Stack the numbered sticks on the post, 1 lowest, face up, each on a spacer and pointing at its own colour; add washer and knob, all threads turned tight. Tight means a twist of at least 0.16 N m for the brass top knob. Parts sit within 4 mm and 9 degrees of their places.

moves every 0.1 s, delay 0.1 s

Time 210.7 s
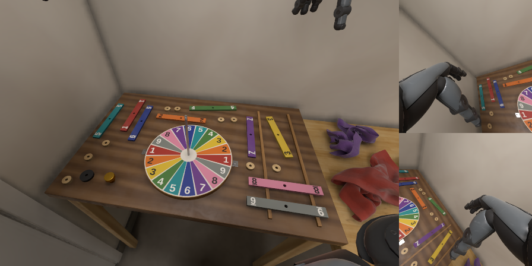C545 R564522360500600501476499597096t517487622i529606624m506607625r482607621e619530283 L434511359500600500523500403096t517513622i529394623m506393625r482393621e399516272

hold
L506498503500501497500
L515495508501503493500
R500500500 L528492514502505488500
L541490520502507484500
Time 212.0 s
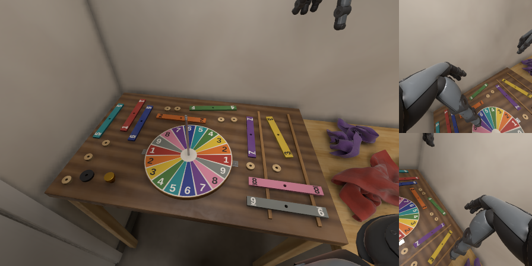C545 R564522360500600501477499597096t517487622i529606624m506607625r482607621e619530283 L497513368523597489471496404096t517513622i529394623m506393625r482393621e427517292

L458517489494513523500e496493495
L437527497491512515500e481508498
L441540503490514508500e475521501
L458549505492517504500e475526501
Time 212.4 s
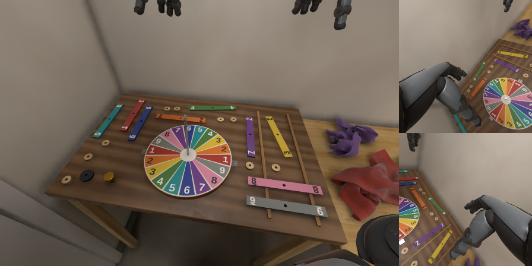C545 R564522360500600501476499597096t517487622i529606624m506607625r482607621e619530284 L476526364490597477453475415096t517513622i529394623m506393625r482393621e425518292

L478545503495517502500
L490534501498514501500
L497520499499509500500
hold
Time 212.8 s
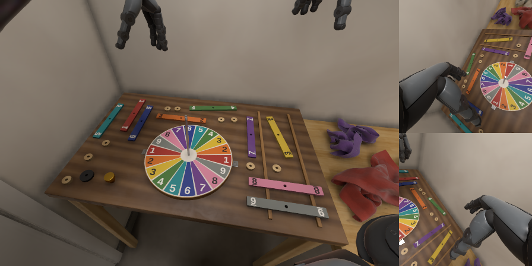C545 R564522360499600501476499597096t517487622i529606624m506607625r482607621e619530283 L469541365483595475437470428096t517513622i529394623m506393625r482393621e418527292

L499501500
hold
hold
hold
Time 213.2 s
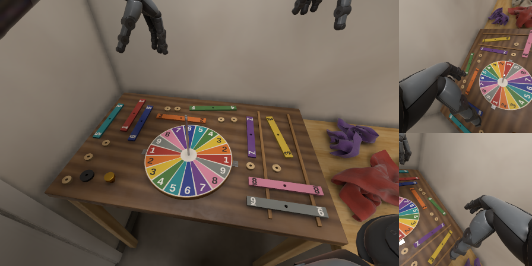C545 R564522360500600501476499597096t517487622i529606624m506607625r482607621e619530283 L469541365483595475437470428096t517513622i529394623m506393625r482393621e418527292

B499500501
B495500508
B487500521
R499499498 L499499497 B478499536
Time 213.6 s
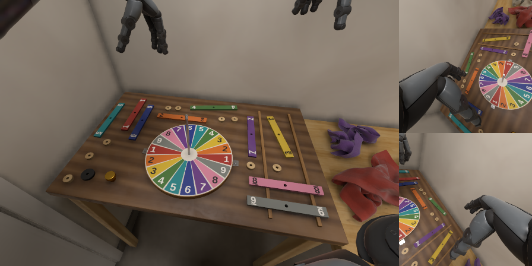C546 R564523360499600500476500597096t517487622i529606624m506607625r482607621e619530282 L469542365483595475437470428096t517513622i529394623m506393625r482393621e418527292

B470499549
R497497495 L497497495 B463498559
R498498497 L498498497 B458497565
R500500499 B455497572
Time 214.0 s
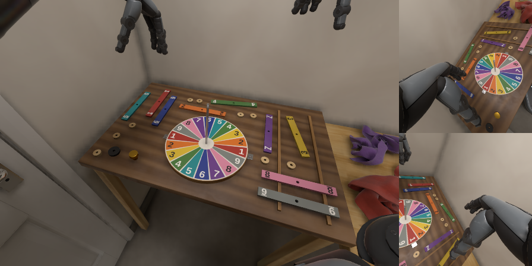C545 R564522360500600501476499597096t517487622i529606624m506607625r482607621e620531283 L468541365483595475437470428096t517513622i529394623m506393625r482393621e420527296

L500500499 B453497573
B453497573
B454497572
B458497566
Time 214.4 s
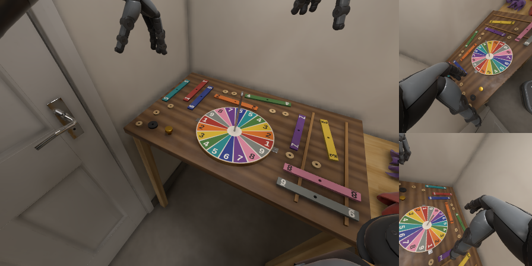C545 R564522360500600501477499597096t517487622i529606623m506607625r482607621e620531283 L468542365483595475437470428096t517513622i529394623m506393625r482393621e419527297

B462498558
L502500502 B468498548
L503500502500500500500 B476499536
R502501502 B484499523
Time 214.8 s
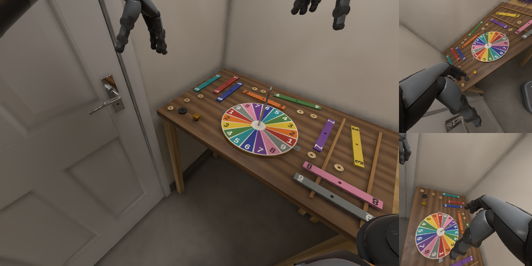C545 R564522360500600501477499597096t517487622i529606624m506607625r482607621e620531284 L468541365483595475437470428096t517513622i529394623m506393625r482393621e419527295

B493499509
R502501502 L502502503 B499499498
B501499486
R501501502 B500499474
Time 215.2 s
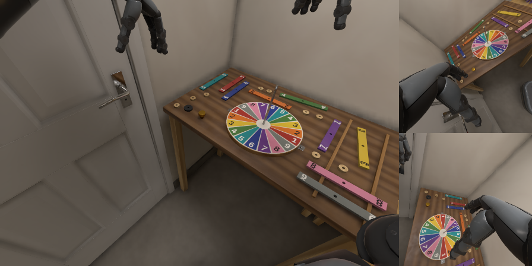C545 R564522360500600500477500597096t517487622i529606623m506607625r482607621e619530283 L469542365483595475437470428096t517513622i529394623m506393625r482393621e418527291

R502500499 L502499499 B500499462
R503499497 B500499452
B500499443
L502500500 B500499436
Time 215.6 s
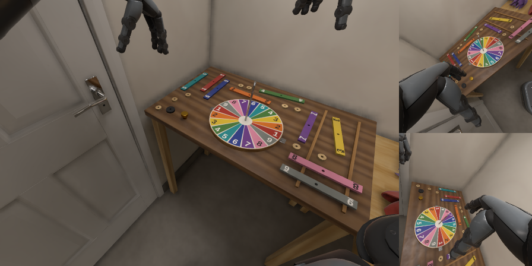C545 R565522360500600501476499597096t517487622i529606623m506607625r482607621e619530283 L469541365483595475437470428096t517513622i529394623m506393625r482393621e418527292

R501500500 B500499430
B500499426
B499499423
L501499499 B499499422
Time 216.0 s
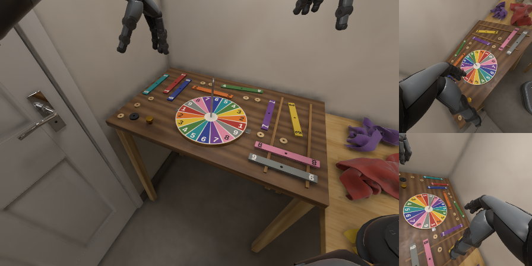C545 R565522359500600500476499597096t517487622i529606623m506607625r482607621e617530285 L469542365483595475437470428096t517513622i529394623m506393625r482393621e416527289

B499499422
B500499424
B500499430
R499500500 B500499437
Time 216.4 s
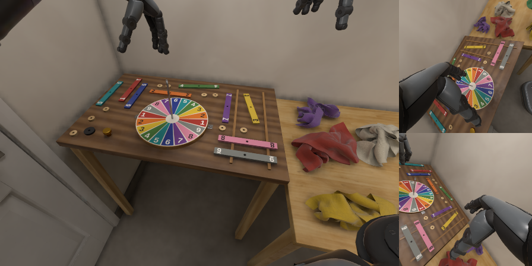C545 R565522359499600501476499597096t517487622i529606623m506607625r482607621e617530285 L469541365483595475437470428096t517513622i529394623m506393625r482393621e416527289

B499499446
L498499499 B499499455
R498499499 B499499465
B499499475
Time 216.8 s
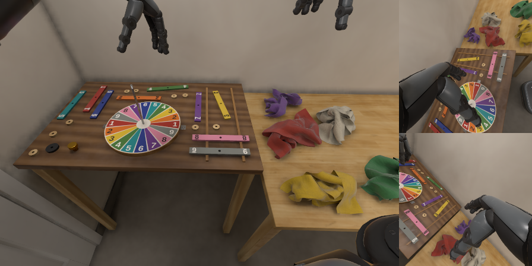C545 R565522359499600501476499597096t517487622i529606623m506607625r482607621e619530283 L469541365483595475437470428096t517513622i529394623m506393625r482393621e418527292

R498500501 L498501500 B499499487
R497500501 L497500500 B503499497
L497500500 B513499503
B526499507
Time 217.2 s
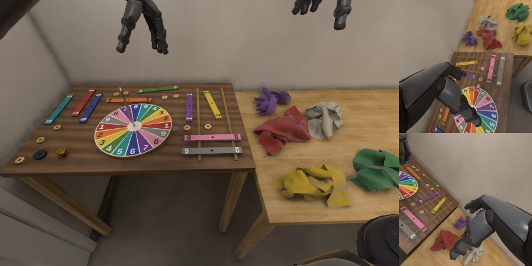C545 R564522360499600501476499597096t517487622i529606623m506607625r482607621e619531285 L469541365483596476437471428096t517513622i529394623m506393625r482393621e418527293

B539500514
B549501521
B556501522
L496501501 B559502520
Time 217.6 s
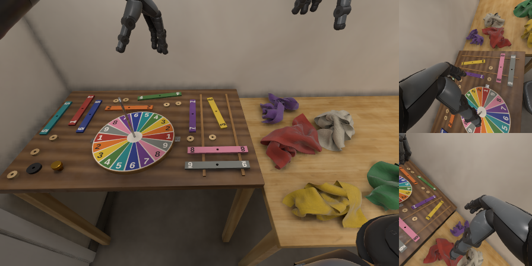C545 R564522360499600501476499597096t517487622i529606623m506607625r482607621e619530283 L469541365483595475437470428096t517513622i529394623m506393625r482393621e418527292

L499500499 B557502519
B553502517
B545502512
B533502510
